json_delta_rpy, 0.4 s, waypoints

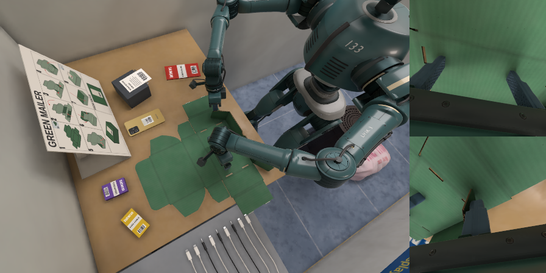R 466 -40 43, -6 31 -95, -34 -90 -27, 0. L 516 147 16, -16 -2 -99, 14 -99 0, 104. Base. Camera 709 345 766, -20 -36 -91, -94 33 7

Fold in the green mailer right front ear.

{"right": {"position": {"x": 2.7, "y": 58.6, "z": -11.9}, "rotation": {"roll": -0.2, "pitch": -5.4, "yaw": 16.4}}, "left": {"position": {"x": -1.9, "y": -0.3, "z": -13.1}, "rotation": {"roll": -0.1, "pitch": 0.6, "yaw": 0.0}, "grip": 0.95}, "base": {"forward": -0.1, "left": 0.1, "turn_left": 0.0}}
